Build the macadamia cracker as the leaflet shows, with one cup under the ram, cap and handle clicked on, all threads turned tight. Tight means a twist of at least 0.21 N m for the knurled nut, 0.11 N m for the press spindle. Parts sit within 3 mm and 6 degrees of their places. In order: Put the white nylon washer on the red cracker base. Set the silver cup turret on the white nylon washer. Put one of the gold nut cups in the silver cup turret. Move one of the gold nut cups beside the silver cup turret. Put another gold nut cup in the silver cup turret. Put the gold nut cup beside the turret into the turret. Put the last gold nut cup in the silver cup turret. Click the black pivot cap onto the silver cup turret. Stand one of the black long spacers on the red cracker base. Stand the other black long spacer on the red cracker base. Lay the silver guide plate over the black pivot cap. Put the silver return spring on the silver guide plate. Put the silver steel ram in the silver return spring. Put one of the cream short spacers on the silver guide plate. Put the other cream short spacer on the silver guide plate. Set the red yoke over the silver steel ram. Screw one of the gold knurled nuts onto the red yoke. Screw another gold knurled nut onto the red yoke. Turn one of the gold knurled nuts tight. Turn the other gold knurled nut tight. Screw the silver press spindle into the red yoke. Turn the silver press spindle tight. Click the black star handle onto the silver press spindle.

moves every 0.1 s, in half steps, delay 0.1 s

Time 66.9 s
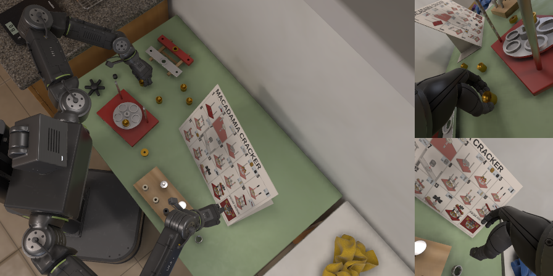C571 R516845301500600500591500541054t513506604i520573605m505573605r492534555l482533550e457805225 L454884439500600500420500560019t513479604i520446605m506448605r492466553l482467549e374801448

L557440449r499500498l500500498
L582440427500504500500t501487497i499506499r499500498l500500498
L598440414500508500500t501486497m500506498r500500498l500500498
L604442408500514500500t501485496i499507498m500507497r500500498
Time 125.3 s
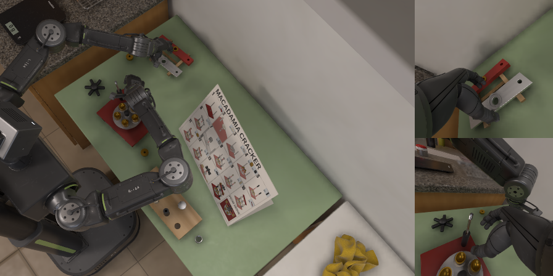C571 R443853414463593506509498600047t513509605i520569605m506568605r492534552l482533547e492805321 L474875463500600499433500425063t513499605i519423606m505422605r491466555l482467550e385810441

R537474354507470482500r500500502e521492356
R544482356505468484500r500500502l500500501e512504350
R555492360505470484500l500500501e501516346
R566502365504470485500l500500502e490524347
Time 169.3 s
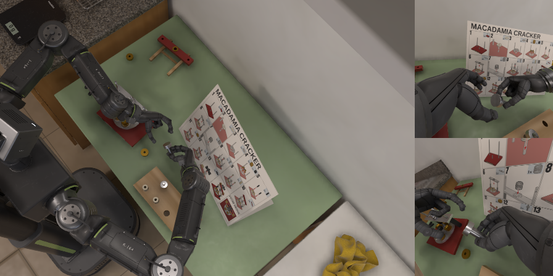C571 R485860359421548537557537573011t513526605i520550605m505549605r492535547l482535543e485813255 L477850370539567436422488439055t512495605i520427606m505427605r492467555l482467550e390807437

R497504500
hold
hold
hold
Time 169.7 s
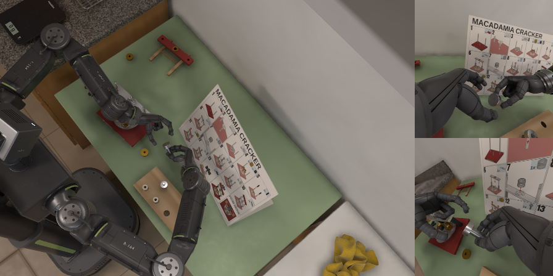C571 R485862359420547537556537575011t513526605i520550605m505549605r492535547l482535543e486814255 L477852369540564435422486439055t512495605i520427606m505427605r492467555l482467550e390811437

L498498501
hold
L500500497t500496500i500504500m500505500
L504506489502500499500
L507512482502498499500t500496500i500504500m500505500
L510516477503498500500t500496500i500505500m500505500
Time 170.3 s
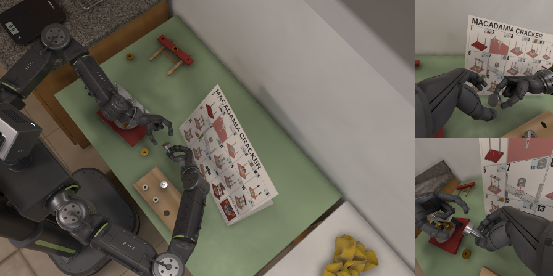C571 R485862359420547537556537575011t513526605i520550605m505549605r492535547l482535543e486814255 L478852369540564435422487439049t512492605i520430606m505430605r492467555l482467550e391811437

L510516480503498500500t500496500i500505500m500505500
L510516483t500496500i500505500m500505500
L508512487502498499500t500496500i500506500m500505500e519502488
L503508490t500496500i500506500m500505500e513502490
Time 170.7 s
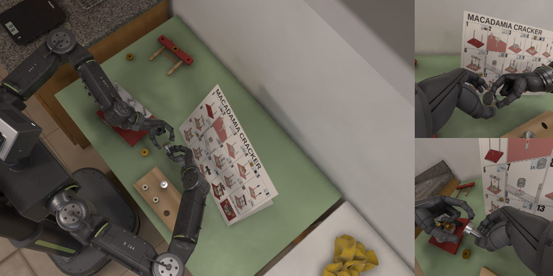C571 R485862359420547537556537575011t513526605i520550605m505549605r492535547l482535543e486814255 L480855366540566436423487438039t512488605i520436606m505436605r492467555l482467550e394813435

L501504494t500496500i500506500m500505500
Lt500495500i500506500m500505500
L497500500t500495500i500506500m500505500
Lt500495500i500507500m500502500
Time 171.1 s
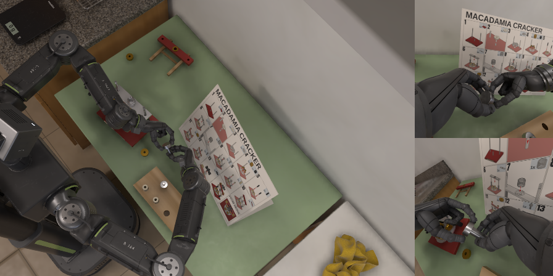C571 R485862359420547537556537575011t513526605i520550605m505549605r492535547l482535543e486814256 L481856364541566437423488437027t513483605i520443606m505442605r492467555l482467550e396813433

Lt500498500i499502500
Lt501492498i499504498m500503498r500500499
Lt501486496i499506497m500506497r500500498l501500498
Lt501487497m500506498r500500497
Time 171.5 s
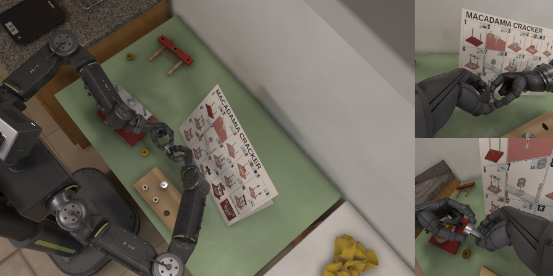C571 R485862359420547537556537575011t513526605i520550605m505549605r492535547l482535543e486814255 L481856364541566437423488437024t513482605i520446606m505443605r492467555l482467550e396813433

hold
Lr500500498l500500498
L496498501r500500498
Lr500500498l500500498
L494498502
Lr500500498l500499498
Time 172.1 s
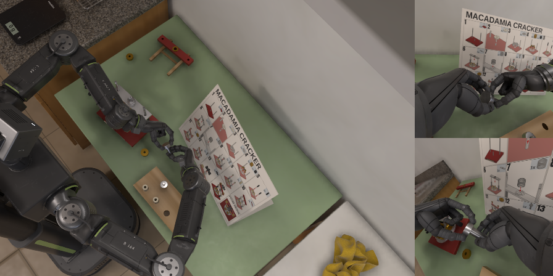C571 R485862359420547537556537575011t513526605i520550605m505549605r492535547l482535543e486814256 L481856364541566437423488437023t513480604i521446605m505444605r492467551l482467546e396814434

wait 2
Rt501513496i499495498m500493497r500501500 Lr500499499l500499498
Rt500504499i499498499m500498499
Rt500499500i500501500m500501500r500499500
Rt500499500i500501500r500499500 Lr499499499
Rt500499500i500502500m500502500 L498498501
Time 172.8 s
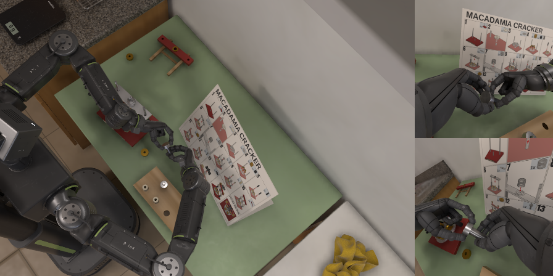C571 R485862359420547537556537575013t513525605i520551605m506550605r492536547l482535543e486814256 L481856364541566437423488437023t513480604i521446605m505444605r492466548l482465543e396814434

Rt500498500i500503500m500502500
Rt500495500i500506500m500507500r500500501l500500501
Rt500490500i500511500m500511500r500498502l500499503
Rt500486500i500515500m500515500r500499505 Lt501487497i498507499m500507498r500499499
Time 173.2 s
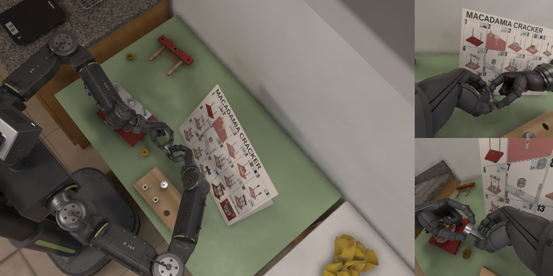C571 R485862359420547537556537575020t513522605i520554605m506554605r492535547l482535543e486814255 L481857365541566437423488437023t512480604i521446605m505444605r491465548l482465543e396814434

Rt499490500m500512500l501499504
Rr500500503 Lt502487497
Rl500499503 Lt502486497i499507498
Rr500500502 Li499507497m500507497
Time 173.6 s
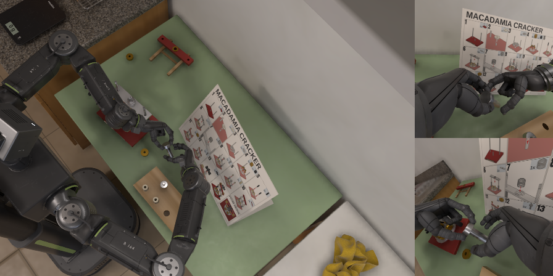C571 R485862359420547537556537575047t513510605i520569605m506569605r492534552l482533548e486814255 L481856365541566437423488437023t512480604i520446606m505444605r491464547l482465543e396814434

hold
Rl500500501 Lt502485496
Rr499500502 Li499507498
R499498498
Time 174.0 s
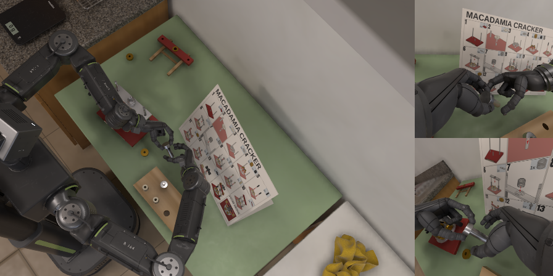C571 R485862359420547537556537575048t512509605i520569605m506570605r492534554l482533550e486814255 L481856365541566437423488437022t512481605i520447605m505444605r491464547l482465543e396814434

R502496496r500500501 Lt502484496m500507498
R506494495 Li499508498
R516490491
R525486486 Lm500509497
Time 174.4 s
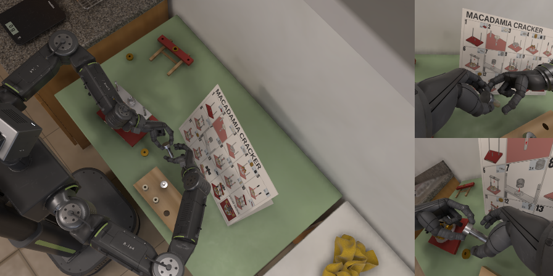C571 R485861358420547537556537575048t512509605i520569605m506570605r492534556l482533550e485814255 L481856365541566437423488437022t512480604i520446605m505444605r491464547l482465543e396814434

R534480482
R539478478
R535480481
R526484485
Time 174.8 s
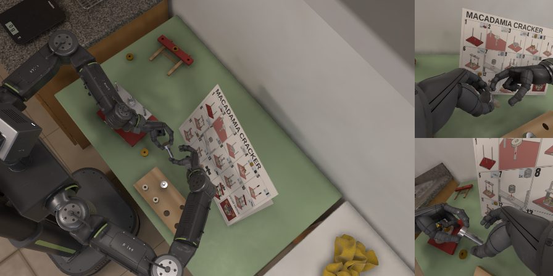C571 R491859356420547537556537575048t512509605i520569605m506570605r492534556l482533550e485814254 L481856365541566437423488437022t512480604i521447605m505444605r491464547l482465543e396814434

R516490491
hold
hold
R497498500
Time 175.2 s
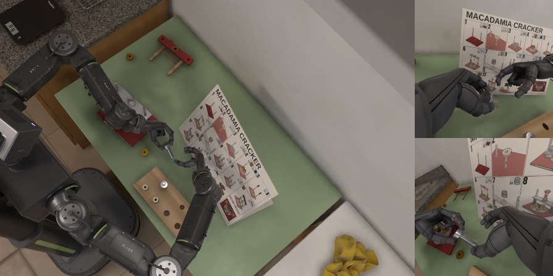C571 R495857354420547537556537575048t512509605i520569605m506570605r492534556l482533550e485814254 L481856365541566437423488437022t512480604i521447605m505444605r491464547l482465543e396814434

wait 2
L469480516512500506500
L443462534522500513500
L416444554533500520500e451394522
L404436565538500524500
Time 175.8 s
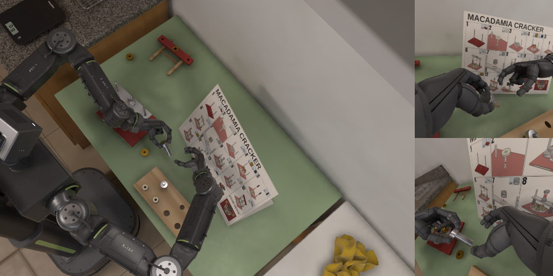C571 R495857354420547537556537575048t512509605i520569605m506570605r492534556l482533550e485814254 L478855367539570440423489437022t512480604i521447606m505444605r491464547l482465543e394810435

L404434578542500526500
L405436587543500527500
L414444598545500529500e419410509
L424454608543500530500e419428509
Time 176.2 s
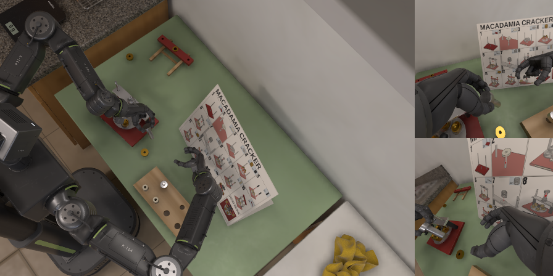C571 R495857354420547537556537575048t512509605i520569605m506570605r492534556l482533550e485814254 L462845379530585457425493434022t513480604i521447606m505444605r491464547l482465543e383792438

L435468617542500529500e423446508
L447482618541502527500e433466508
L459498601537502522500e455478504
L471512575532502519500e479478496
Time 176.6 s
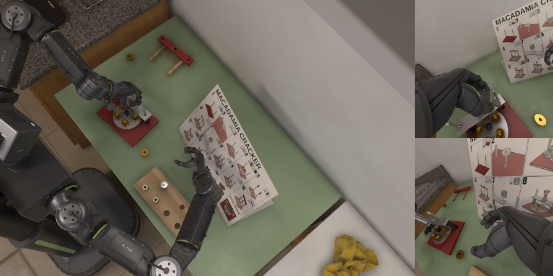C571 R495857354420547537556537575048t512509605i520569605m506570605r492534556l482533550e485813254 L451840398516596478426497433022t513480604i521447606m505444605r491464547l482465543e370783440

L483518543524500515500e502476489
L491520522518500511500e514476485
Le513484488
L497506502
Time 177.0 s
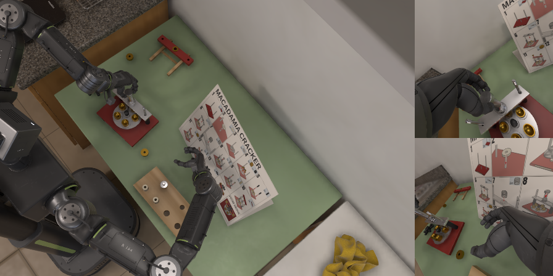C571 R495857354420547537556537575048t512509605i520569605m506570605r492534556l482533550e485813254 L447843408506600493425500433022t513480604i521447606m505444605r491464547l482465543e368779439

hold
L496500501
hold
hold
L496500501504500502500
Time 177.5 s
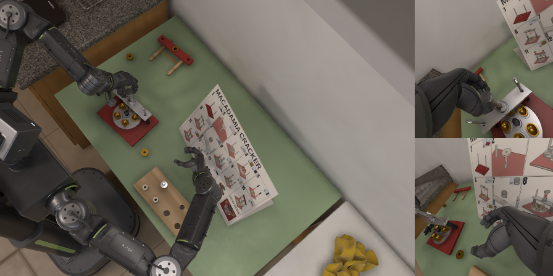C571 R495857354420547537556537575048t512509605i520569605m506570605r492534556l482533550e485814254 L447844408505600495425501433022t513480604i521447606m505444605r491464547l482465543e368778438

L494502499508500504500
L494504499508500504500
L497508500
L497510500
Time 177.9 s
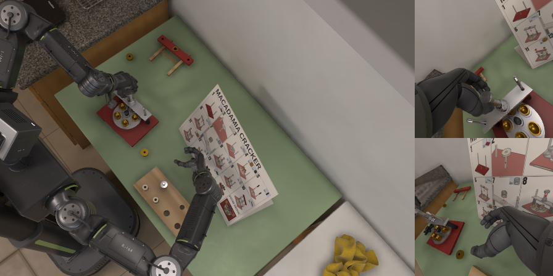C571 R495857354420547537556537575048t512509605i520569605m506570605r492534556l482533550e485814254 L447844408503600499425502433022t513480604i521447606m505444605r491464547l482465543e370778438

L497512500
L497510500
L497508500
Lt503483495i498508497m500508497
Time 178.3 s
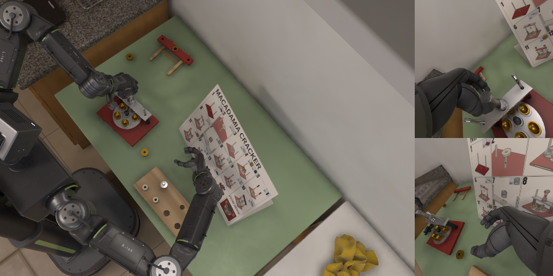C571 R495857354420547537556537575048t512509605i520569605m506570605r492534556l482533550e485814254 L447846408503600499425502433022t513480604i521447606m505444605r491464547l482465543e371778438

hold
hold
hold
Lt500484496
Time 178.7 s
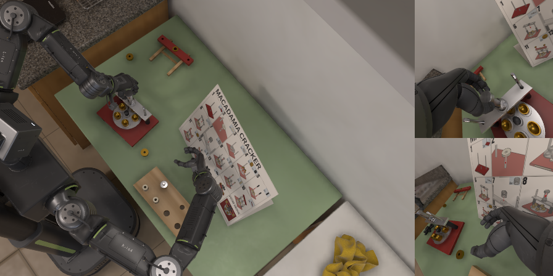C571 R495857354420547537556537575048t512509605i520569605m506570605r492534556l482533550e485814254 L447847408503600499425502433022t514480604i520446605m505444605r491464547l482465543e371779438

L497506500
L497518500
L497534500
L496548501
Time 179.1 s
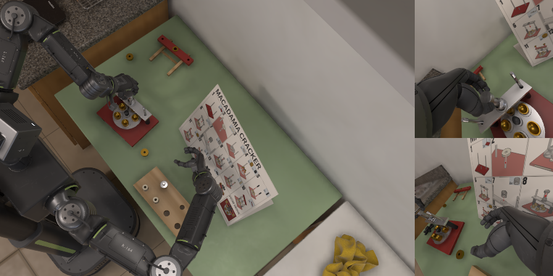C571 R495857354420547537556537575048t512509605i520569605m506570605r492534556l482533550e485814254 L447849408503600499425502433022t513480604i520446605m505444605r491464547l482465543e371779438

L496550501e518526507
L497542500e517518502
L497528500
hold
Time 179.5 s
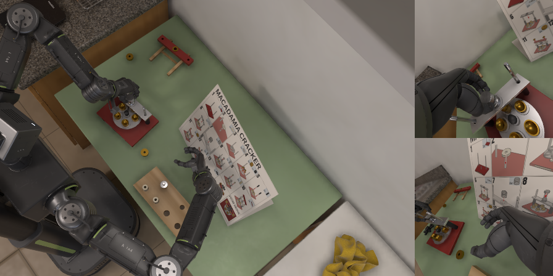C571 R495857354420547537556537575048t512509605i520569605m506570605r492534556l482533550e485813254 L447856408503600499425502433022t513480604i520446605m505444605r491464547l482465543e374783439

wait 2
Lt501488497i499506498m500506498
L497498500t500496499i500502499m500502499
L497496500t500501500i500499500m500499500
L497488500t500501500i500499500m500499500
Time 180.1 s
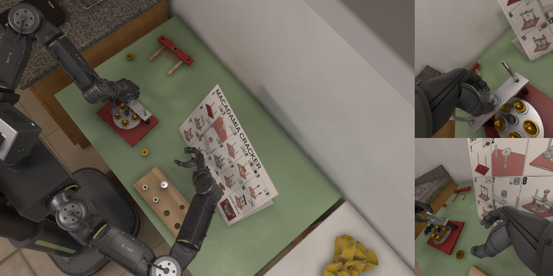C571 R495857354420547537556537575048t512509605i520569605m506570605r492534556l482533550e485813254 L447857408503600499425502433023t513481604i521446605m505444605r491464547l482465543e375784439

L498468497500504500500t500502500i500498500m500498500
L498444487500508500500t500502500i500498500m500498500
L500432457500518500500t500505500i500493500m500495500r500501501l500501501
L504432422502530499500t500509500i499488500m500490500r500502503e511458474
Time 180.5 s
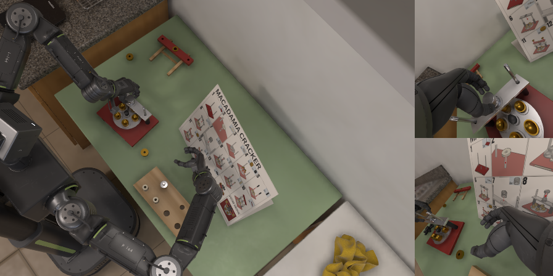C571 R495857354420547537556537575048t512509605i520569605m506570605r492534556l482533550e485813254 L447853408503600499424502435028t513483604i521444605m505441605r491464547l482465543e373782439

L507452390503540500500t500507500i499489500m500490500r500501505l500502504e535462463
L508474371501546502500l500501503e553472460
L510496364501548502500r500500502l501501505e567486456
L510512364501548502500r500500502e575496456
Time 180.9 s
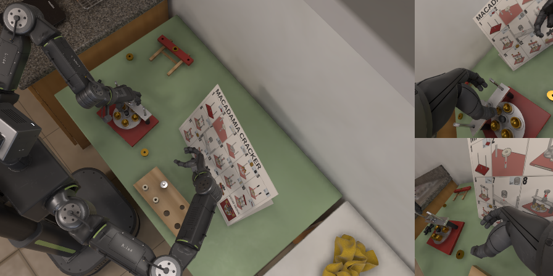C571 R495857354420547537556537575048t512509605i520569605m506570605r492534556l482533550e485814254 L448845393503600500413502450047t513491605i520432605m505431605r491466551l481467546e377775433

L510528367500548500500e582508453
L511538369498548501500r500500502e585518450
L515548371498550501500r500500502l500500501e587528446
L520552371498550501500e588536441
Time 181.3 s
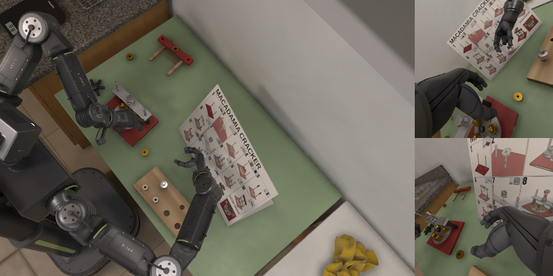C571 R495857354420547537556537575048t512509605i520569605m506570605r492534556l482533550e485813254 L451848371502600500403502475048t513491604i520431605m505430605r492466554l482467549e390775426

L528556371500548500500e589544435
L532556373500548500500r500500501e587564436
L534556376500546500500e583592447
L537552384497544500500e574620459
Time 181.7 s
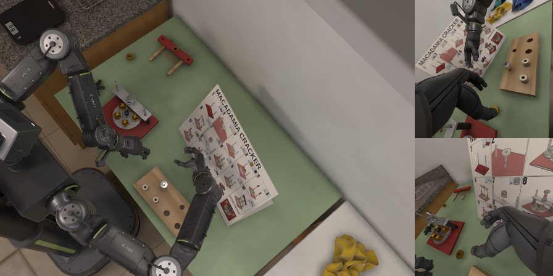C571 R495857354420547537556537575048t512509605i520569605m506570605r492534556l482533550e485813254 L455857350500600501400500502048t513491604i520431605m505430605r492466555l482467550e405782415

L532548400497538500500e559622468
L525546423497532500500e542610473
L515540451499524498500e525586483
L506534475499516498500e512564496
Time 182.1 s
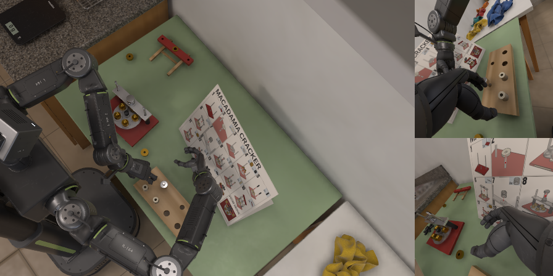C571 R495857354420547537556537575048t512509605i520569605m506570605r492534556l482533550e485813254 L461865333499600500403499524048t513491604i520431605m505430605r492466556l482467550e415799409

Le504542502
L499510498
hold
hold
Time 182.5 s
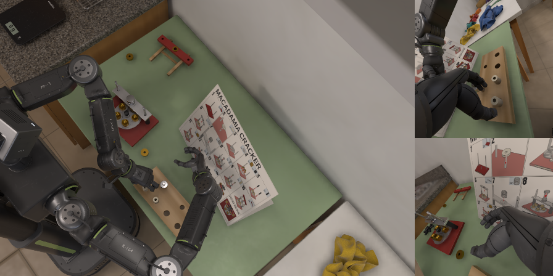C571 R495857354420547537556537575048t512509605i520569605m506570605r492534556l482533550e485813254 L462869330500600500405500531048t513491604i520431605m505430605r492466556l482467550e417807408

hold
L497510500t500497500i500503500m500503500
L497522500t500495500i500505500m500505500e501532502
L498532501t500495500i500505500m500505500e500550503
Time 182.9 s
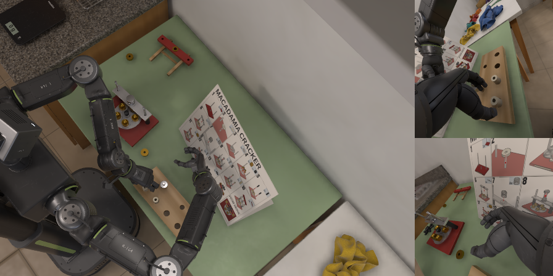C571 R495857354420547537556537575048t512509605i520569605m506570605r492534556l482533550e485813254 L462870330500600500405500531045t513490605i520432605m505432605r492466556l482467550e417808408

L498534501t500495500i500505500m500505500e496564508
L498532501t499496500i500505500m500505500e497560502
L497528500t499496500i500505500m500505500e495552504
L496520498t500496500i500505500m500505500e496544501
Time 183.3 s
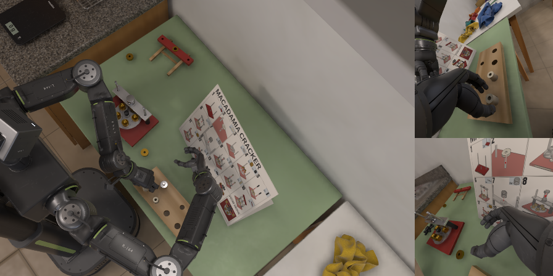C571 R495857354420547537556537575048t512509605i520569605m506570605r492534556l482533550e485813254 L462875330500600500405500531033t513484605i520439605m505438605r492466556l482467550e416816409

L497512500t500496500i500505500m500505500e496534501
Lt500496500i500505500m500505500e497522500
Lt500495500i500505500m500505500
Lt500495500i500505500m500505500
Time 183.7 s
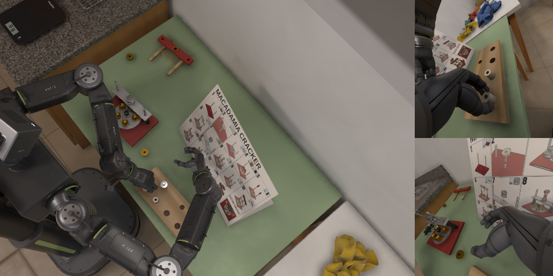C571 R495857354420547537556537575048t512509605i520569605m506570605r492534556l482533550e485813254 L462878330500600500405500531022t513480605i520445605m505445605r492466556l482467550e416822409

L497500500t500495500i500505500m500505500
Lt500495500i500505500m500505500
Lt500500499i500500499m500505500
Lt500496499i500502499m500501499
Lt501490497i499504498m500502498r500500499l500500499
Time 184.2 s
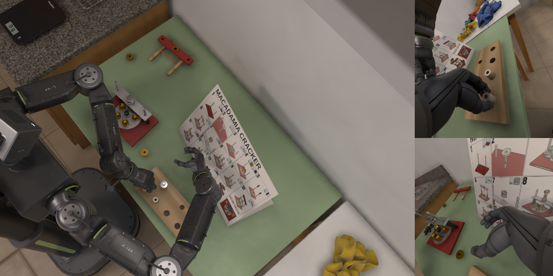C571 R495857354420547537556537575048t512509605i520569605m506570605r492534556l482533550e485813254 L462878330500600500405500531014t512477605i520449606m505450606r492466556l482467550e416823409

L497488500i499505499r500500497l501500498e498506501
L497466500t501489498m500504499e497510502
L498440507i499506498m500505498r500500498l501500498e494498512
L497418520r500500498l500500498e493466520
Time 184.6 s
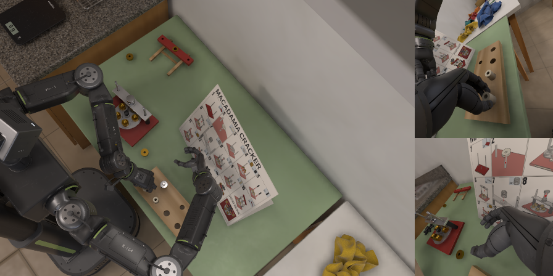C571 R495857354420547537556537575048t512509605i520569605m506570605r492534556l482533550e485813254 L462876330500600500405500531013t512475604i520449606m506450605r492466553l483467548e415824409

L498410547t501490497m499505498r500500498l500500498e483442538
L496412581t501488496i499506498r500500498l500500498e462438566
L496420611t502487496i499507498m499505498r500500498e442446586
L498428630t502486496i498508498m500506497r500500498l500499498
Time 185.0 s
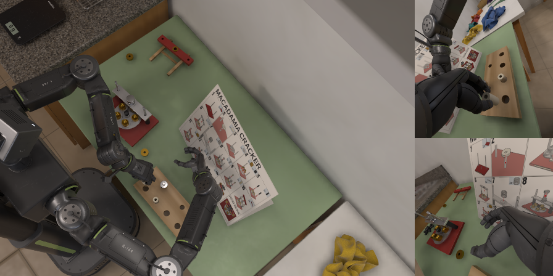C571 R495857354420547537556537575048t512509605i520569605m506570605r492534556l482533550e485813254 L462863336500600500405500531012t512475605i520449605m505450605r492466551l482467546e413817415

L497432638r500500498
L496436641r500499498
L495438642t501486496l500499499
L494436640
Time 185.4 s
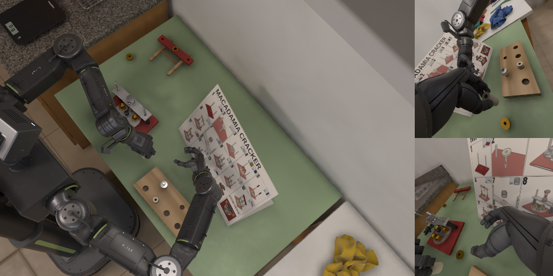C571 R495857354420547537556537575048t512509605i520569605m506570605r492534556l482533550e485813254 L462852357500600500405500531012t513475605i520449606m505451605r492466549l482466544e400811430

L492434639
L492432634
L493436623r500499499l500499499
L494446608e442482526
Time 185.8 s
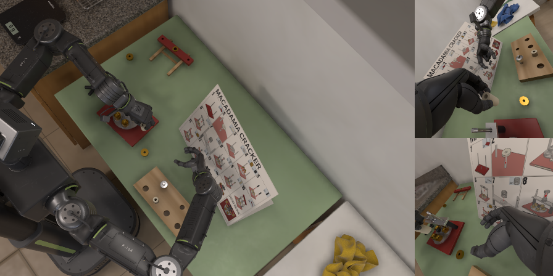C571 R495857354420547537556537575048t512509605i520569605m506570605r492534556l482533550e485813254 L461842380500600499405500531012t513475605i520449606m505451605r492465548l482465543e385807440

L494468582
R497498500 L496492554
L496508528
hold
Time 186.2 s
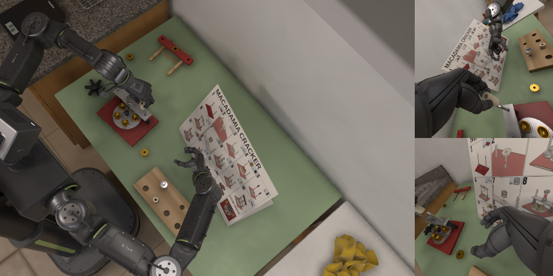C571 R495857354420547537556537575048t512509605i520569605m506570605r492534556l482533550e485813254 L461835395500600499405500531012t513475605i520449606m505451605r492465547l482464543e377805444

hold
hold
hold
L494500499496500498500
L493502498492500496500
